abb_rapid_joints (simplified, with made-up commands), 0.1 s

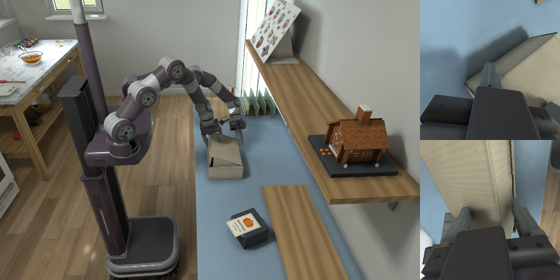R joints -33 46 4 102 147 -17 -24, 468 37 122, 27 -2 -96, -96 4 -27, 75. L joints 3 73 3 60 -128 -50 105, 615 82 75, 13 -60 -79, -59 -68 43, 0. Torso joints 813. Base. Camera 346 -1178 997, 6 81 -58, 100 -8 0
T_ROB_R: MoveAbsJ [-33.4,45.9,4.3,102.3,147.4,-17.4,-24.1], v10, fine, tool0;
T_ROB_R: g_MoveTo 74.9;
T_ROB_L: MoveAbsJ [3.0,73.3,3.3,60.0,-127.6,-50.3,105.4], v10, fine, tool0;
T_ROB_L: g_MoveTo 0.0;
Set_torso [812.9];
Set_base [0.0,0.0,0.0];

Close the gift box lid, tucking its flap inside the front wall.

T_ROB_R: MoveAbsJ [-33.0,47.0,2.5,103.2,156.2,-17.8,-32.7], v80, fine, tool0;
T_ROB_R: g_MoveTo 81.8;
T_ROB_L: MoveAbsJ [3.0,73.0,3.6,60.5,-127.4,-50.2,105.1], v20, fine, tool0;
Set_base [0.0,0.1,0.0];
